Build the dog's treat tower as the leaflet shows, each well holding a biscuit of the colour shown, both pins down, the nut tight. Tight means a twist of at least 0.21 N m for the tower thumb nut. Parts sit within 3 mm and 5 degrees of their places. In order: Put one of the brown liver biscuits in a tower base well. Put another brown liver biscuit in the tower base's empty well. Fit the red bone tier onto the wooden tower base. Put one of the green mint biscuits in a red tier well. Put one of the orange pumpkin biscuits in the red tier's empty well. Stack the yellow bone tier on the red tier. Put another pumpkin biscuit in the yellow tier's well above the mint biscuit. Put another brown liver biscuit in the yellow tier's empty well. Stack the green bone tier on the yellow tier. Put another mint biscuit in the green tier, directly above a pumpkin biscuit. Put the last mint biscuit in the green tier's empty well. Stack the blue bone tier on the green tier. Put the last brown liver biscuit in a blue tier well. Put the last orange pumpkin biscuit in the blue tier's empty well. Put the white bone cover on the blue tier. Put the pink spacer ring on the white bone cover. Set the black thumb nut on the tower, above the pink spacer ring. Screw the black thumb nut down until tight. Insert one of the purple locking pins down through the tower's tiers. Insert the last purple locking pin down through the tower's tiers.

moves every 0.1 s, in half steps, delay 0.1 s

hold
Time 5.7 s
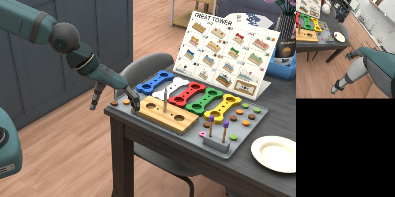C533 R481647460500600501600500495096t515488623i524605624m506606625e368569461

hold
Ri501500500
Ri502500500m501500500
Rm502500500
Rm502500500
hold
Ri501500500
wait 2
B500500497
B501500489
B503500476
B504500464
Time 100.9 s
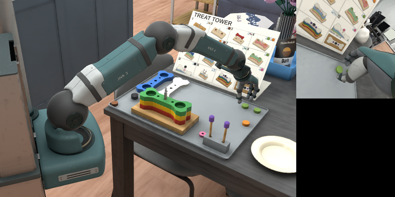C533 R603702561499600499585502552039t515521625i524574626m507574626e513614502

hold
hold
hold
hold
R500508502
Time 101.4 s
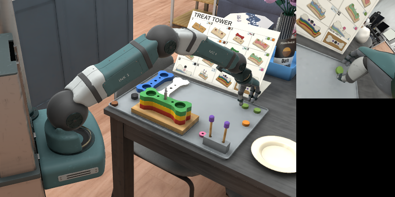C533 R605705562500600500585500552039t515521625i524574626m507574626e514616502

R500518502t500506500i500493500m500494500
R500520500
R500516500t500506500i500493500m500494500
R500508500t500505500i500493500m500494500
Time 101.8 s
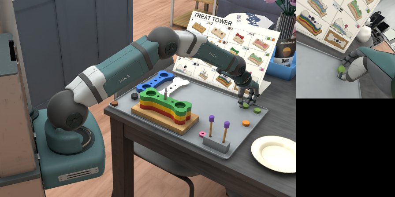C533 R605709562500600500585500552028t515525625i524568626m507569626e515617503

Rt500505500i500493500m500494500
Rt500500499m500494500
Rt500504499i499497499m500498499
Rt500508498i499497498m500498498
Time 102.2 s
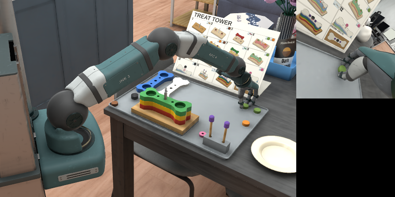C533 R605709562500600500585500552023t515526625i524563626m507563626e515618503

hold
Ri500496499
R498498500m499497499
R492482500
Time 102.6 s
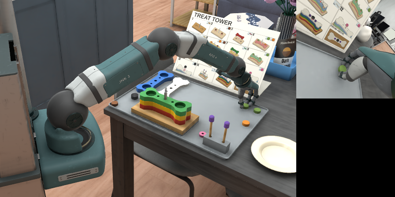C533 R605709562500600500585500552022t515528624i524563626m507565625e515618503

R482466499
R452464496500496500500
R424470496500494500500
R406470495500492500500
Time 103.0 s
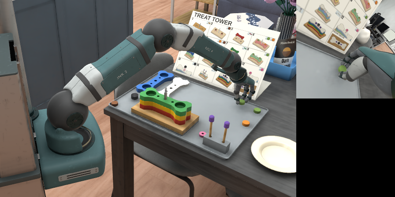C533 R598703562500600500584500554021t515528624i524562626m506564625e512611502

R400470495500492502500
R398472495500492502500
R398472497498490502500
R396472497498488502500
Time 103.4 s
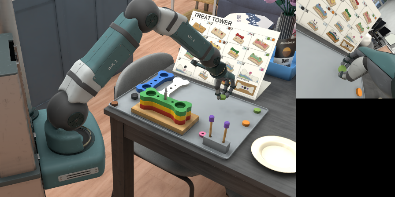C533 R577697561501600501581499559021t515528624i524562626m506564625e500595499

R396470497500488502500
R396470497500490502500
R396472497500488502500
R396474495498486502500
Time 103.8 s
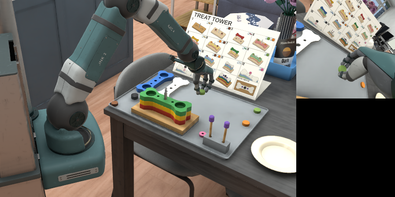C533 R556691559501600501576499565020t515528624i524562626m506565625e486583494

R396476495498486502500
R394478493500486502500
R394482491500486502500
R395490487500486502500
